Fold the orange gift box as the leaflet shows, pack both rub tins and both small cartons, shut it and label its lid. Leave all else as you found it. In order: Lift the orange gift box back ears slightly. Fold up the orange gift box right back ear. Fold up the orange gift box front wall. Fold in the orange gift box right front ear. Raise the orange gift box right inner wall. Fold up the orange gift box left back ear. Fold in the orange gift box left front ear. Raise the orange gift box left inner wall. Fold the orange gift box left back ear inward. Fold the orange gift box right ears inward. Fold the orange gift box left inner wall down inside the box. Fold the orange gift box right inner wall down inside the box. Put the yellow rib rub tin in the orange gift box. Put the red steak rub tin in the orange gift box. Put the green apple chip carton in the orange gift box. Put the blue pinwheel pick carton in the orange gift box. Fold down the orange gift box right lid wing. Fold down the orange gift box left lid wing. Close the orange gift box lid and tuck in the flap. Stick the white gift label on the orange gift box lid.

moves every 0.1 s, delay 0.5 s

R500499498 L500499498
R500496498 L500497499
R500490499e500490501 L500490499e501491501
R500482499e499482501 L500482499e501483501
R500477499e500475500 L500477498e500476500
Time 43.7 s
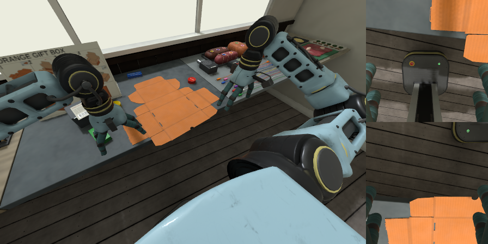C551 R552580343501600500419500441112t519434631i519566631m481566631r481434631e606558299 L450587302500600500581500558112t519566631i519434631m481434631r481566631e401541244 E464551

R499479498e500478500 L500479498e500479500
R499486498e500485500 L499487498e500487500
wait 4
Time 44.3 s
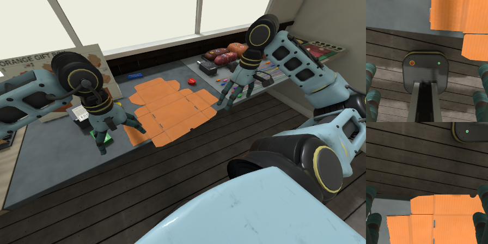C551 R552579343500600500419500441112t519434631i519566631m481566631r481434631e605558299 L450586302500600500581500558112t519566631i519434631m481434631r481566631e401541244 E464551

hold
Rt500512500i500488500m500488500r500512500 L490498494t500488500i500512500m500512500r500488500
L478497490
Rt500511499i500489499m500489499r500511499 L460495483t500489500i500511500m500511500r500489500
Rt500510499i500490499m500490499r500510499 L447494478t500489499i500510499m500510499r500489499
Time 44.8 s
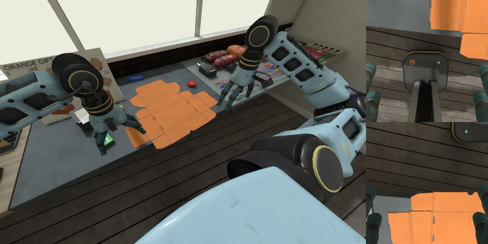C551 R552580343500600500419500441112t519434631i519566631m481566631r481434631e606557299 L450587302500600500581500558112t519566631i519434631m481434631r481566631e401541244 E464551

Rt500512500i500489500m500489500r500511500 L439493475t500489500i500511500m500511500r500489500
R500499498t500513500i500488500m500488500r500512500 L436493474t500489500i500511500m500511500r500489500
Rt500513500i500488500m500488500r500512500 L436492473t500488500i500512500m500512500r500488500
Rt500512500i500488500m500488500r500512500 L435493473t500488500i500511500m500511500r500489500
Rt500512500i500488500m500488500r500512500 L435493473t500488500i500511500m500511500r500489500
Rt500512500i500488500m500488500r500512500 L436493474t500488500i500512500m500512500r500488500
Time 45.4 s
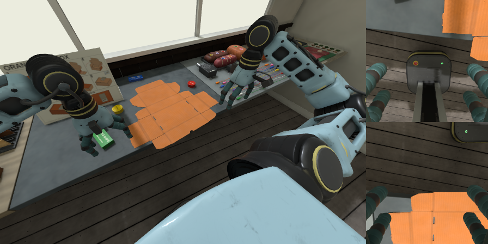C551 R552580343500600500419500441087t519449631i519552631m481552631r481448631e605557299 L440585298500600500581500558087t519551631i519448631m481448631r481552631e395541237 E464551

Rt500511500i500488500m500488500r500512500 L445494477t500488500i500512500m500512500r500488500
Rt500505500i500489500m500489500r500511500 L457495482t500495500i500512500m500512500r500488500
Rt500503500i500494500m500494500r500506500 L474497488t500496500i500506500m500506500r500494500
Rt500502499i500498499m500498499r500502499 L487498494500500501500i500502499m500502499r500498499
Rt500506499i500493498m500493498r500507498 Lt500494499i500506498m500506498r500494498
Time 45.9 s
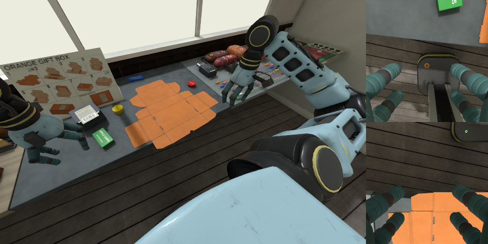C551 R553580343500600500419500441046t519471631i519533631m481533631r481467631e606558299 L411582287501600500581499558049t519531631i519466631m481466631r481534631e384543215 E464551

Rt500501500i500499500m500499500r500501500 Lt500499500i500501500m500501500r500499500
Rt500499501 Lt500497499i500506499m500506499r500495499
Lt500502501i500500501m500500501r500500501
Lt500502500
hold
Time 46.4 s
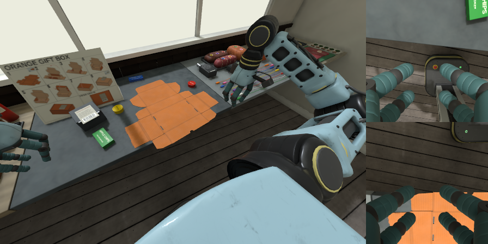C551 R553580343500600500419500441027t519479631i519522631m481522631r481478631e606558299 L398581282500600500581500558028t519521631i519477631m481477631r481523631e383544209 E464551

R500499498 L500499498i500499500m500499500r500501500
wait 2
R500499498
R499500499501501501500
R496501501501502502500
R493504503502503504500
R489506506502505507500
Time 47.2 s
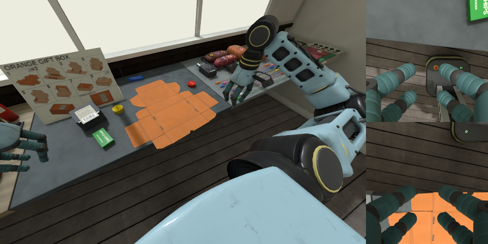C551 R552579343500600500419500441025t519480631i519521631m481521631r481479631e606558299 L397581282500600500581500558025t519521631i519480631m481480631r481521631e383544209 E464551

R485509508503506509500e499509500
R481510511504508512500e498511500
R476511513504509514500e497515501
R471512515505511517500e496515501
R465512516505512519500e496516501
R460511518505512522500e495518502
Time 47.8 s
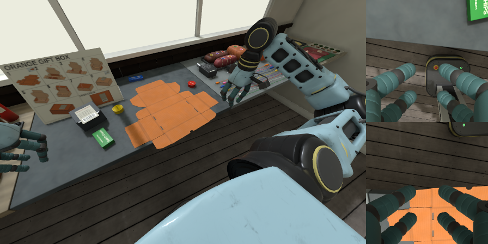C551 R550581344496600502417497444025t519480631i519521631m481521631r481479631e606558299 L397581282500600500581500558025t519521631i519479631m481479631r481521631e383544209 E464551

R454509519504513524500e493520504
R448507519503513527500e491523505
R441504518503513530500e487525507
R434499517502512532500e485526509
R428493514501511534500e482526511
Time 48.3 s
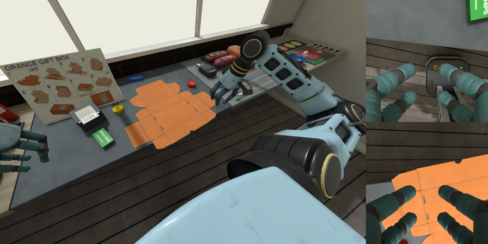C551 R538587351476597510412482456025t519480631i519521631m481521631r481479631e605564299 L397581282500600500581500558025t519521631i519479631m481479631r481521631e383544208 E464551

R422486509500510536500e478525514
R417478504498508538500e475525516
R413470496497505540500e471523519
R410462488496502540500e467520523
R410455478495499541500e464516525
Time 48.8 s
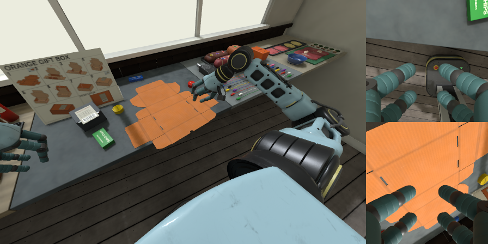C551 R515589359444580520418451470025t519480631i519521631m481521631r481479631e601572301 L397581282500600500581500558025t519521631i519479631m481479631r481521631e383544208 E464551

R412449472497496542500e462513525
R422449474505496544500e462513521
R441453481522498544500e467515513
R466457487547503540500
R490459483579510533500
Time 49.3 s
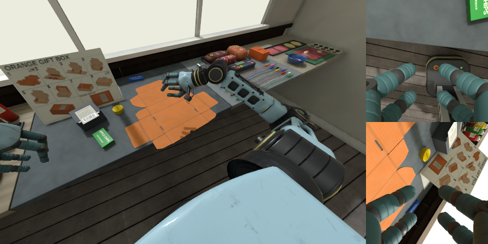C551 R476576359411539524456412480025t519480631i519521631m481521631r481479631e588581311 L397581282500600500581500558025t519521631i519479631m481479631r481521631e383544208 E464551

R507461471604517524500e494503501
R512467457616520516500e497495505
R508475450614518510500e496489510
R500484453604513504500e493483515
R493493463594510499500e490478518
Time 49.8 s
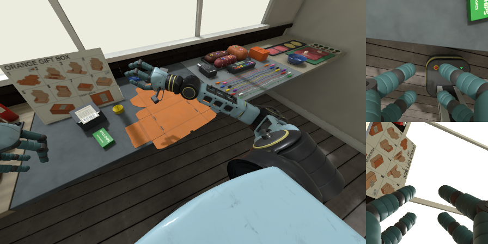C551 R454556353405477523506418443025t519480631i519521631m481521631r481479631e577587316 L397581282500600500581500558025t519521631i519479631m481479631r481521631e383544208 E464551

R489502475587509495500e489475519
R488510486582508493500e489473518
R488518494579505490500e488472518
R489527491571497485500e485469518
R491537480558487477500e481466519
